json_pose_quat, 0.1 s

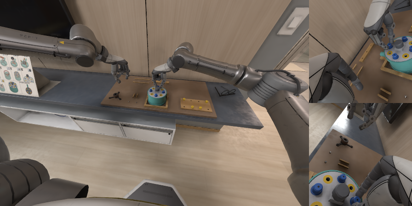R 655 70 104, -1 3 -100, 28 96 2, 3, tips 16 36 135, 17 63 136, 7 48 71, -11 45 63. L 596 261 169, 0 0 -100, -85 52 0, 19, tips 14 -26 134, 16 -75 135, 7 -47 80, -11 -43 72. Base. Head 9 45. Camera 136 14 480, 69 11 -71, 15 -99 0
{"right": {"position": [0.655, 0.070, 0.104], "rotation": [0.006, -0.142, -0.990, -0.012], "gripper": 0.003, "thumb": [0.016, 0.036, 0.135], "index": [0.017, 0.063, 0.136], "middle": [0.007, 0.048, 0.071], "ring": [-0.011, 0.045, 0.063]}, "left": {"position": [0.596, 0.261, 0.169], "rotation": [0.002, 0.490, -0.872, -0.002], "gripper": 0.019, "thumb": [0.014, -0.026, 0.134], "index": [0.016, -0.075, 0.135], "middle": [0.007, -0.047, 0.080], "ring": [-0.011, -0.043, 0.072]}, "base": [0.000, 0.000, 0.000], "head": [0.154, 0.789]}

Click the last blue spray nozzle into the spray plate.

{"right": {"gripper": 0.002}, "left": {"position": [0.596, 0.260, 0.169], "thumb": [0.015, -0.026, 0.134], "ring": [-0.011, -0.043, 0.071]}}
